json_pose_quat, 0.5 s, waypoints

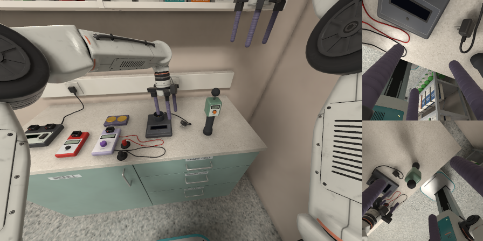R 638 -317 1330, 0 0 -100, 0 -100 0, 116. L 610 0 1044, -22 -6 -97, 61 -78 -9, 84. Camera 140 -11 1397, 75 -9 -65, -11 -99 0
{"right": {"position": [0.638, -0.317, 1.330], "rotation": [0.000, -1.000, 0.000, 0.001], "gripper": 0.116}, "left": {"position": [0.610, 0.000, 1.044], "rotation": [0.010, -0.937, -0.328, 0.115], "gripper": 0.084}}

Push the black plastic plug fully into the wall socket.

{"left": {"position": [0.672, -0.078, 0.973], "rotation": [0.009, -0.872, -0.462, 0.163], "gripper": 0.077}}
